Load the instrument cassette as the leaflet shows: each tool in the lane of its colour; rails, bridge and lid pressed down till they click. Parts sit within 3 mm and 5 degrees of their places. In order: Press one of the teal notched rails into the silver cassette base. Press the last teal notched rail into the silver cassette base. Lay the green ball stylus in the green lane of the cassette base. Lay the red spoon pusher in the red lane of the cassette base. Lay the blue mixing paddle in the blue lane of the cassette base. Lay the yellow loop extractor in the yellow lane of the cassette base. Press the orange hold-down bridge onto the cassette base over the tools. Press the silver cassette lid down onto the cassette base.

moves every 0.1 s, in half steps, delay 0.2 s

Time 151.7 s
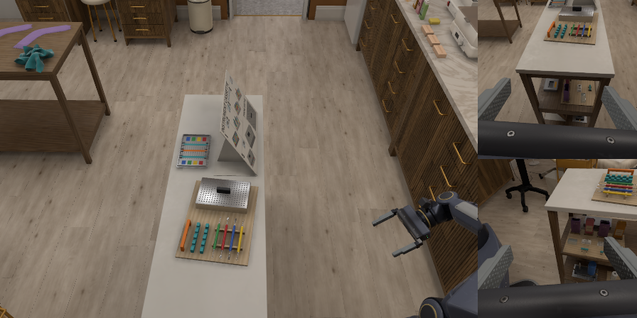C547 R612776417412539472470502595110e672711368 L473760299488541591599514507110e558726250

hold
R501488504500506500500 L509498514500498500500
R500468512502514498500 L520496539498496498500
R503458524503528493500 L534494567495494495500
R503458536502542489500 L547496590495490495500
R504462542502550489500 L554498605495490495500e560494512
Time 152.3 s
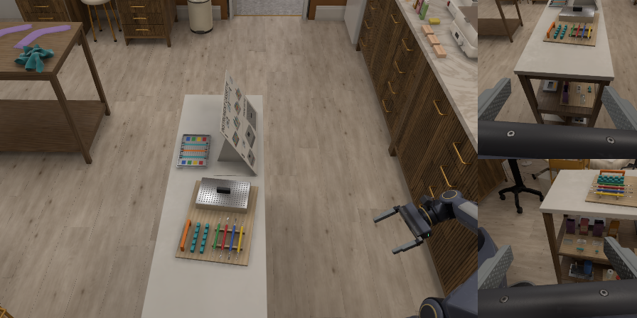C547 R612772419411541479477501597110e672711365 L476760304487542590599513508110e560724252

R505466544502554489500 L557496609494490493500e552500506
R505472544500556488500 L557496609493488493500
R507474545498556488500 L557498611494488493500
R509478543498552488500 L558498613494490493500
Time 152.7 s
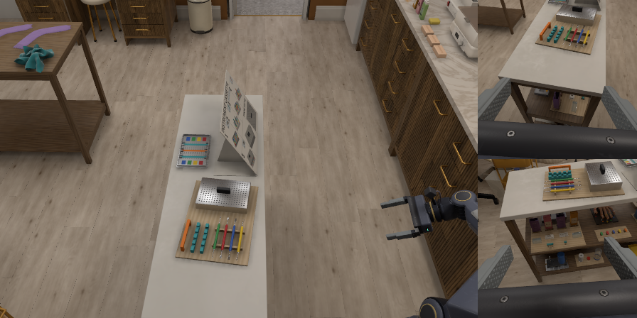C547 R612764428414549513516501599110e671711348 L488759327482547586598509516110e572722255

R508482537498546490500 L558498613494490493500
R506486527498536492500 L558498613494488493500
R506490517497526495500 L558496613496488493500
R504494511498514498500 L557496607496490493500
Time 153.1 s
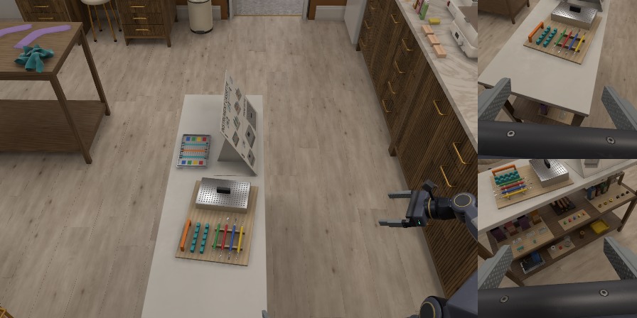C547 R614760436428556542550500586110e666713337 L500759351477553582597505524110e578720260

L550496596497490495500
L541496579499492494500
L527496554501496496500
L516496529502498498500
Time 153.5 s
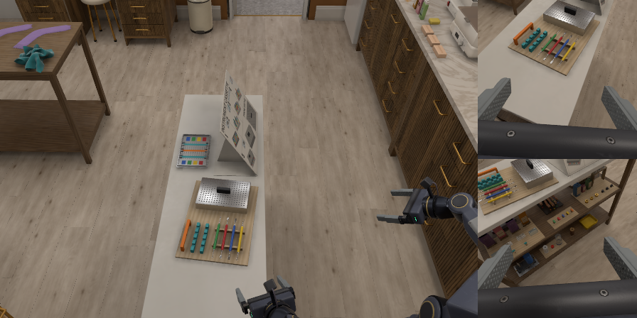C547 R615759438433557547558500582110e663713334 L511759373473557577595502532110e579715269

hold
L502496502
hold
hold
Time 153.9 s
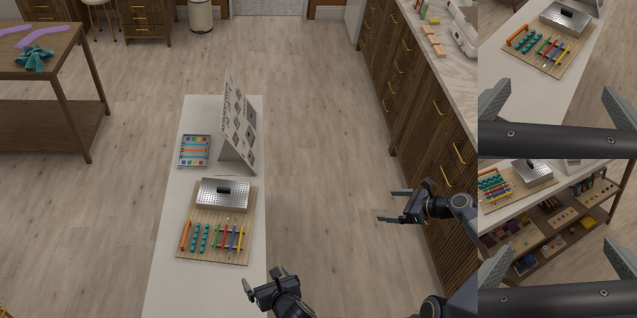C547 R615759438433557547558500582110e663713334 L514759379472557577594500534110e578714273

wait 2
B501497502
B504493505
B507488508
B509483512
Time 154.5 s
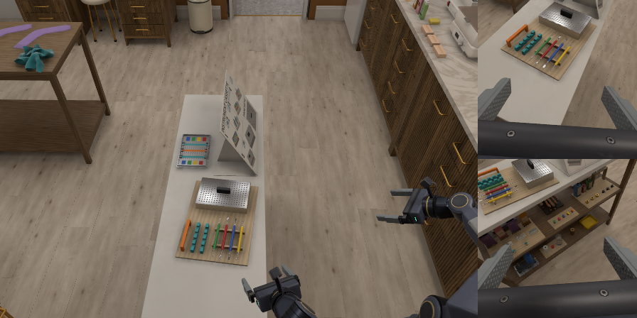C547 R614759439433557547557500582110e664713335 L514759379472557577594500534110e578714273

B511478516
B514474518
B516470521
B518467524
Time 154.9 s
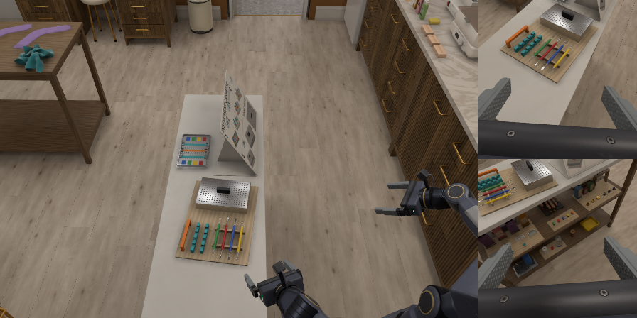C547 R614759447431557544554500584110e667713343 L516759383469557576593500538110e583714278

B521461528
B523458530
B525455532
B527451535
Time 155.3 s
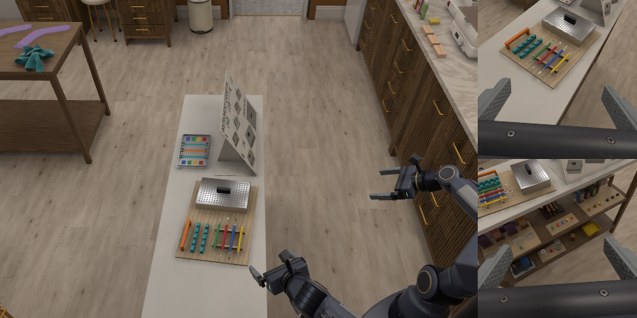C547 R612759462428557539547500588110e672713362 L519759391464557574590500545110e594714291

B528449536
L500500500 B530446539
B532443541
B533441542
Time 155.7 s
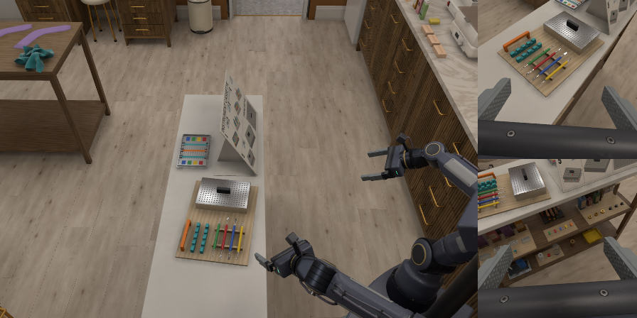C547 R607759483424557531538500593110e678713389 L523759403456557569584500554110e607714311

B535438545
B535438545
B536437545
B536436546
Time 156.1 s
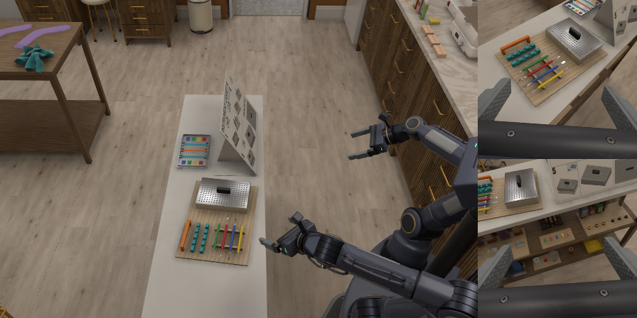C547 R598759508421557520525500597110e680713424 L525759418447557563576500564110e620714337

B537435546
B537435547
B536437546
B537435547
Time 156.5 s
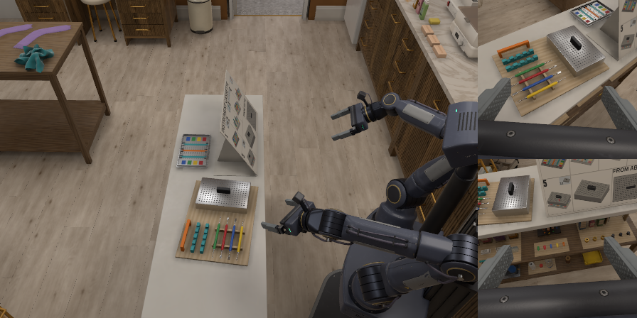C547 R585759534418557509512500599110e678713461 L525759434439557555567500574110e631714367

B536437545
B534439544
B534439544
B533442542
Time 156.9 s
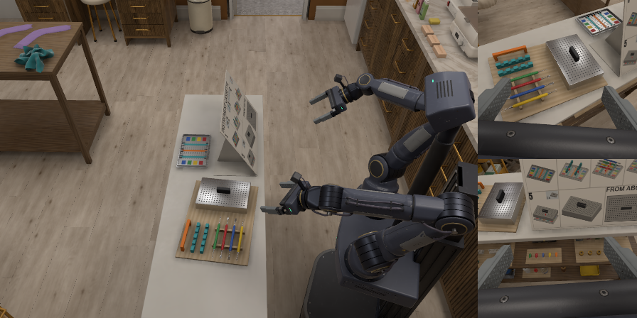C547 R568759556418557498497500600110e671713497 L523759449432557546556500583110e637714397

B532444540
B530447538
B528448537
B526451535
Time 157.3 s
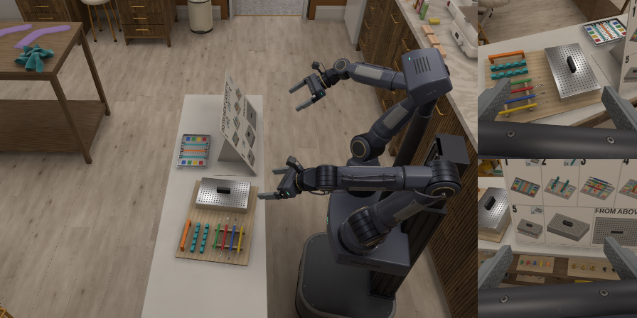C547 R551759575419557487485500599110e660713530 L519759463427557537545500589110e639714426

B525455532
B523459529
B520463527
B518466524
